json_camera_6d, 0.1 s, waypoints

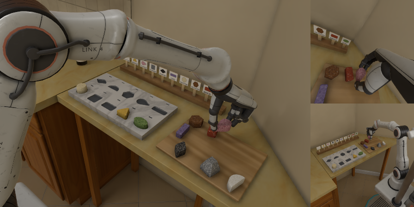R 236 67 806, -4 81 59, 88 -25 40, 54, tips 22 29 177, 34 104 178, 9 104 178, -14 61 79, -31 60 72. Base. Camera 604, 4 -81 -58
{"arm": {"position": [0.236, 0.067, 0.806], "rotation": [-0.468, -0.533, 0.705, 0.883, -0.246, 0.400], "gripper": 0.054, "thumb": [0.022, 0.029, 0.177], "index": [0.034, 0.104, 0.178], "middle": [0.009, 0.104, 0.178], "ring": [-0.014, 0.061, 0.079], "little": [-0.031, 0.060, 0.072]}, "base": [0.000, 0.000, 0.000]}

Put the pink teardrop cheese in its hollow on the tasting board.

{"arm": {"position": [0.212, 0.056, 0.819], "rotation": [-0.607, -0.485, 0.629, 0.794, -0.330, 0.511], "gripper": 0.040, "thumb": [0.022, 0.038, 0.175], "index": [0.033, 0.099, 0.177], "middle": [0.009, 0.099, 0.177], "ring": [-0.015, 0.061, 0.079], "little": [-0.031, 0.060, 0.072]}, "base": [0.000, 0.000, 0.000]}
